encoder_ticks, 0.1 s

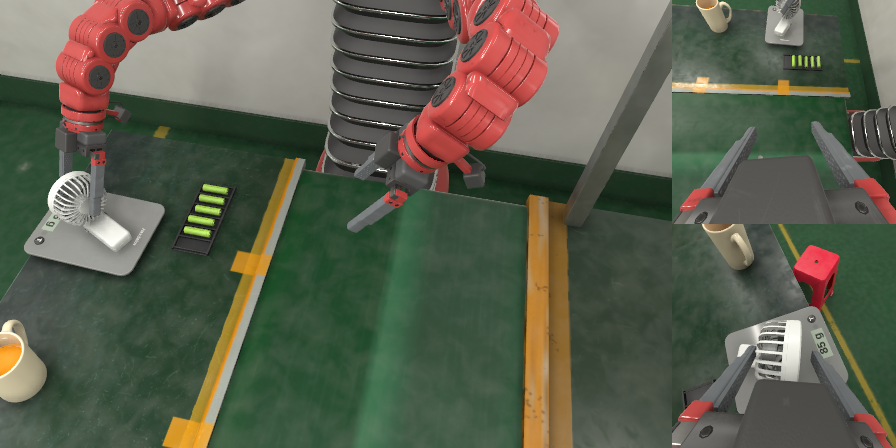R joints 1 11 26 15 50 -24 1, 659 -469 839, 51 -10 -85, -42 -90 -14, 80. L joints -23 26 20 8 44 -40 -81, 685 48 1008, -5 -52 -85, -99 -9 11, 80. Torso joints 723. Camera 1211 127 1652, -59 -13 -80, -21 98 0
2062,2177,2342,2216,2612,1776,2061,80,1782,2339,2279,2143,2547,1598,1127,80,723

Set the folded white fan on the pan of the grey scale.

2134,2158,2373,2273,2688,1741,2162,80,1781,2339,2281,2143,2549,1598,1128,80,723
